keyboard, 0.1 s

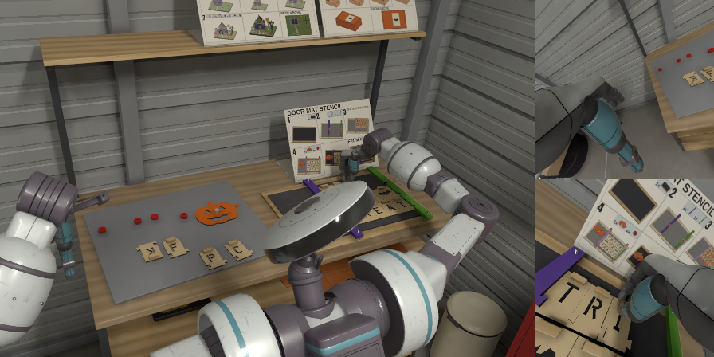R 381 976 1608, 1 100 0, -41 1 91, 6, tips 21 44 153, 30 70 155, 5 71 155. L -430 718 796, -1 100 0, 66 0 -75, 119, tips 21 14 152, 30 -130 154, 6 -130 154. Base. Camera 1021, 3 53 85, 100 -6 0

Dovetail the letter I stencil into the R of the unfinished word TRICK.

R> f1 x6
